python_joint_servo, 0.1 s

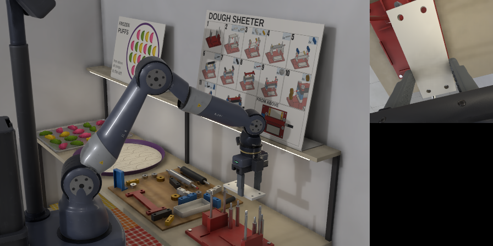R joints 13 41 72 0 67 -113, 563 -113 980, 0 0 -100, 99 17 0, 57. Torso joints 514. Base. Camera -227 -1352 1669, 40 87 -31, 91 -42 0
arm.servo_j([0.222, 0.721, 1.250, -0.001, 1.174, -1.965])
arm.gripper.move(0.057)
torso.move(0.514)
base.move(0.000, 0.000, 0.000)

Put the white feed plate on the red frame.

arm.servo_j([0.231, 0.766, 1.265, -0.004, 1.109, -1.973])
arm.gripper.move(0.048)
